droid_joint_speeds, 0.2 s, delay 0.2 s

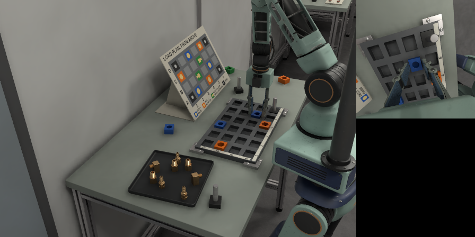R joints 1 38 -34 124 42 30 8, 370 -193 45, -1 0 -100, -96 -27 0, 42. Torso joints 433. Base. Camera -341 1027 871, 59 -62 -53, -74 -67 -4

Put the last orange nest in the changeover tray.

[-0.27, -0.30, -0.35, 0.00, -0.35, 0.31, 0.28, 0.70, 0.000, 0.000, 0.000, 0.00]
